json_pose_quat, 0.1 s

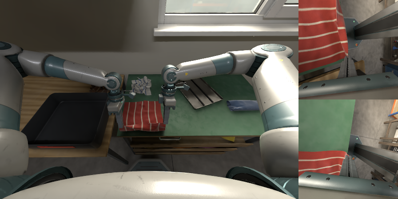R 372 -90 108, -41 0 -91, -91 0 41, 2. L 361 161 79, -41 0 -91, -91 0 41, 2. Base. Head 0 52. Camera 131 0 615, 61 0 -79, 0 -100 0
{"right": {"position": [0.372, -0.090, 0.108], "rotation": [0.149, 0.693, -0.690, -0.147], "gripper": 0.002}, "left": {"position": [0.361, 0.161, 0.079], "rotation": [0.148, 0.693, -0.690, -0.148], "gripper": 0.002}, "base": [0.000, 0.000, 0.000], "head": [0.001, 0.908]}

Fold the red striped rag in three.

{"right": {"position": [0.403, -0.080, 0.093], "rotation": [0.158, 0.691, -0.687, -0.156], "gripper": 0.001}, "left": {"position": [0.379, 0.169, 0.066], "rotation": [0.157, 0.694, -0.685, -0.155], "gripper": 0.000}, "head": [0.004, 0.907]}
